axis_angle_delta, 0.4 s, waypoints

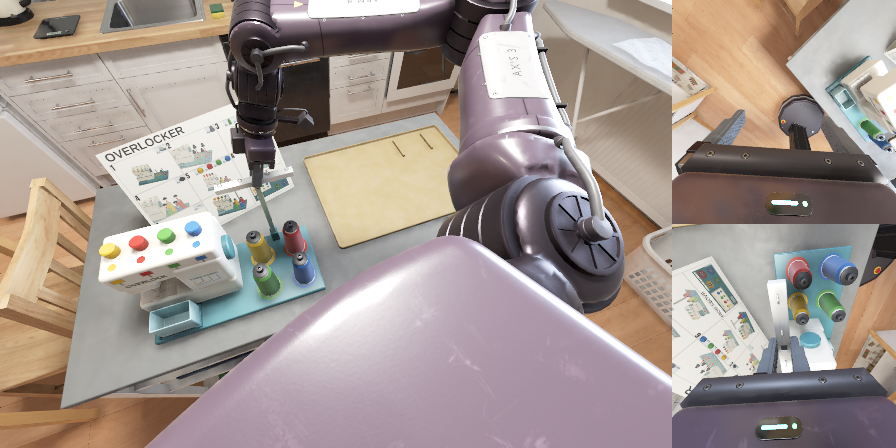R 511 -202 281, 11 23 -97, -91 42 0, 17. L 466 384 397, -4 0 -100, 29 -96 -1, 110. Base. Head -44 57. Camera 106 -48 717, 38 -38 -84, -70 -72 0

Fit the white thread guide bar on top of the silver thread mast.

right position: 0.0 0.0 -1.4; gripper: 3.0
left position: 0.0 0.0 0.0
head: 0.1 0.0
